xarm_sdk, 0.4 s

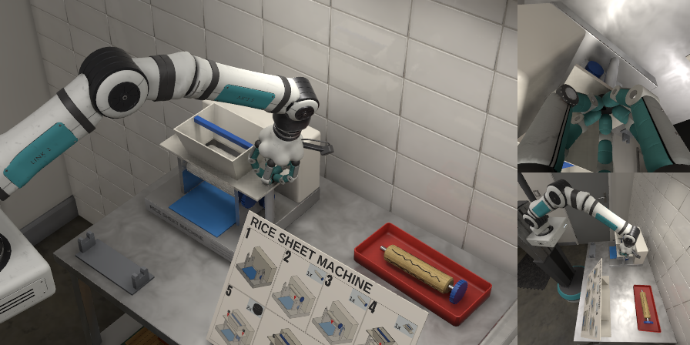R 722 -47 195, -5 31 -95, -99 12 9, 18, tips 0 -14 141, 14 -8 143, 13 13 145, -9 16 146, -11 -3 142. Base. Camera -195 -1190 1438, 47 60 -65, 78 -63 -3
arm.set_servo_cartesian([721.9, -46.9, 195.5, 174.7, 17.5, -98.6])
arm.set_gripper_position(97)
arm.move_thumb(0.0, -13.8, 141.3)
arm.move_index(14.1, -8.2, 143.0)
arm.move_middle(13.3, 13.5, 145.2)
arm.move_ring(-8.6, 16.3, 145.9)
arm.move_little(-10.9, -3.4, 141.6)
base.move(0.0, 0.0, 0.0)

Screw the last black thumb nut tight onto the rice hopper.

arm.set_servo_cartesian([721.2, -43.6, 189.0, 175.9, 18.9, -93.1])
arm.set_gripper_position(220)
arm.move_thumb(0.0, -29.4, 146.9)
arm.move_index(28.1, -8.8, 146.9)
arm.move_middle(16.8, 23.8, 146.8)
arm.move_ring(-17.0, 23.2, 146.6)
arm.move_little(-26.9, -9.0, 146.4)
base.move(0.0, 0.1, 0.1)
